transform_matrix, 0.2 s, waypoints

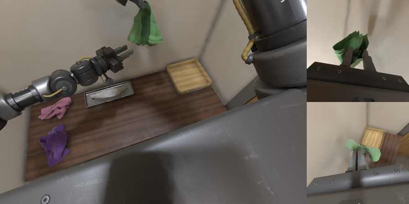R 626 -158 553, 31 -57 -76, -88 -48 0, 2. L 592 -73 403, 47 -87 -14, 88 48 0, 28. Base. Camera 108 -19 820, 43 -16 -89, -34 -94 0
right matrix: 0.362 -0.879 0.311 0.626 -0.669 -0.477 -0.569 -0.158 0.649 -0.002 -0.761 0.553; gripper: 0.002
left matrix: -0.065 0.879 0.473 0.592 0.127 0.477 -0.870 -0.073 -0.990 0.003 -0.143 0.403; gripper: 0.028
base: 0.000 0.000 0.000

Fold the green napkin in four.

right matrix: 0.364 -0.878 0.310 0.627 -0.671 -0.478 -0.567 -0.162 0.646 -0.002 -0.763 0.552; gripper: 0.003
left matrix: -0.067 0.879 0.473 0.593 0.129 0.478 -0.869 -0.077 -0.989 0.003 -0.145 0.403
base: 0.000 0.000 -0.003
